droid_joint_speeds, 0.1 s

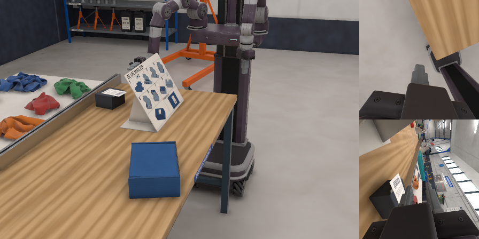R joints 23 63 30 76 -16 -74 -87, 636 -368 169, 99 -13 -9, 9 -1 100, 30. L joints 2 24 30 103 -1 23 -36, 413 201 169, 0 0 -100, -57 -82 0, 0. Torso joints 796. Base. Camera 2485 629 821, -85 -33 -41, -36 93 -1

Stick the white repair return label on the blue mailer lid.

[-0.02, 0.73, -0.12, -0.64, 0.01, -0.06, 0.00, 0.68, 0.00, 0.00, 0.00, 0.00, 0.00, 0.00, 0.00, 0.99, 0.000, 0.000, 0.000, 0.00]
